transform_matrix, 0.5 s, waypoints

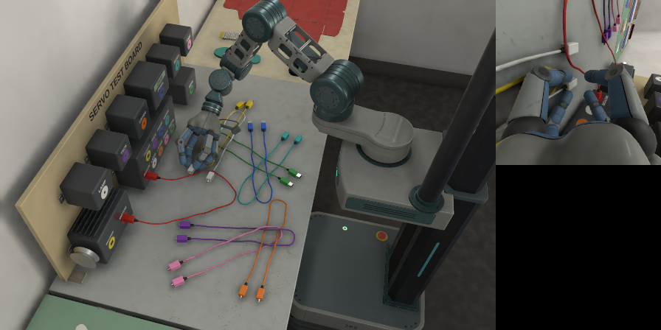R 601 128 851, 12 84 -53, 75 28 60, 37, tips 0 -28 157, 28 0 157, 0 29 157, -29 0 157. Base. Camera 223 992 1932, 15 -63 -76, -97 -24 1
matrix: -0.651 0.750 0.116 0.601 0.469 0.276 0.839 0.128 0.597 0.600 -0.531 0.851; gripper: 0.037; thumb: 0.000 -0.028 0.157; index: 0.028 0.000 0.157; middle: 0.000 0.029 0.157; ring: -0.029 0.000 0.157
base: 0.000 0.000 0.000

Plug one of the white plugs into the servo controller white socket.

matrix: -0.651 0.750 0.117 0.601 0.469 0.276 0.839 0.126 0.597 0.601 -0.532 0.848; gripper: 0.000; thumb: 0.000 0.007 0.143; index: -0.016 0.000 0.134; middle: 0.000 -0.016 0.134; ring: 0.016 0.000 0.134
